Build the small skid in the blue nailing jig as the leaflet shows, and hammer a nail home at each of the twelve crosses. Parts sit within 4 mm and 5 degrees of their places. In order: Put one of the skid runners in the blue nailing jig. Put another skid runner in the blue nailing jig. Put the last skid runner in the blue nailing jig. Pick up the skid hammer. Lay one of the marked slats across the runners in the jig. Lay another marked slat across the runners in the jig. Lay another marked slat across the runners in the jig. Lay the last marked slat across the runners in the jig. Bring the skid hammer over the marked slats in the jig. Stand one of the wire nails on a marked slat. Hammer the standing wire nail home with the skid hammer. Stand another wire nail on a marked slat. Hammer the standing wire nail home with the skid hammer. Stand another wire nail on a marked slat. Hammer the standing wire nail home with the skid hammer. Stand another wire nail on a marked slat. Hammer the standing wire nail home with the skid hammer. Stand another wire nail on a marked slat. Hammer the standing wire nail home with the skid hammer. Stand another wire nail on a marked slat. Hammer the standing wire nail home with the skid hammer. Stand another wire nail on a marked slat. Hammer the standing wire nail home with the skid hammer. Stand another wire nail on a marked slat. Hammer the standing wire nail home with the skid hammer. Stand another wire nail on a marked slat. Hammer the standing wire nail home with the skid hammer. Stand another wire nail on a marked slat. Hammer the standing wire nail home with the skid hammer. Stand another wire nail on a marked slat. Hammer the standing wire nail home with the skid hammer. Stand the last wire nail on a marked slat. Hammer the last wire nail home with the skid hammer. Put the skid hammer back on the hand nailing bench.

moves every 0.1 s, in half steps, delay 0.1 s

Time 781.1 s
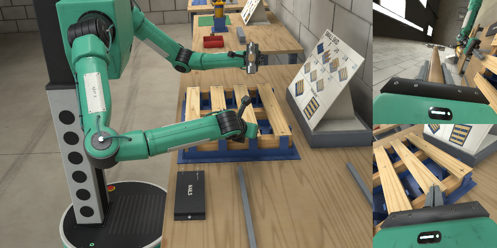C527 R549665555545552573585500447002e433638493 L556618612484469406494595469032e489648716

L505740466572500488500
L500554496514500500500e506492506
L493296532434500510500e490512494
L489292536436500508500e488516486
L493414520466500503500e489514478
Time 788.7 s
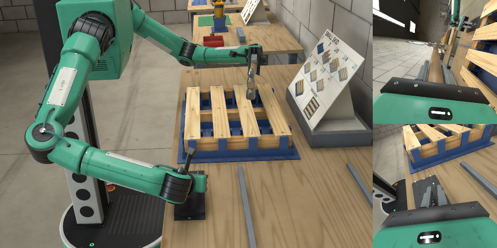C527 R499679510526546585596500471014e398627485 L557625607483492402497600492032e494641719

L502742496570500486500e512484500
L498554504512498498500e500500502
L496346508454498510500e494510498
L498464502502500500500
L496654498556500488500
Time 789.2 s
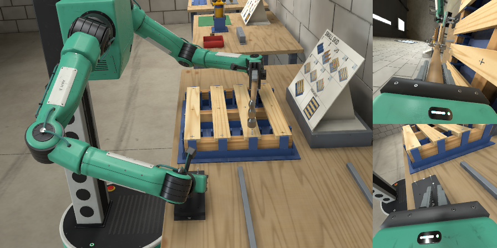C527 R500679510526546585596500471014e398627485 L558638607483500401499600500033e494642719

L498554504518500499500e504494504
L500340508454500510500e498502500
L496466502498500500500
L494656500554500486500
L496554506516500497500e504494504
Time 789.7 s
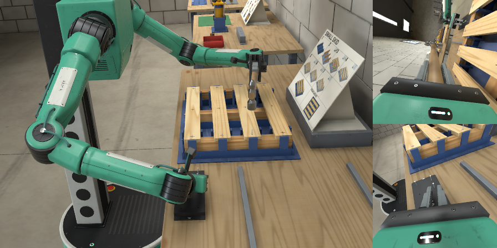C527 R499679510526546585596500471014e398627485 L558638606483504402501600504033e495641719

L500318510448500512500
L498310510452500510500
L494410508476502503500
hold
hold
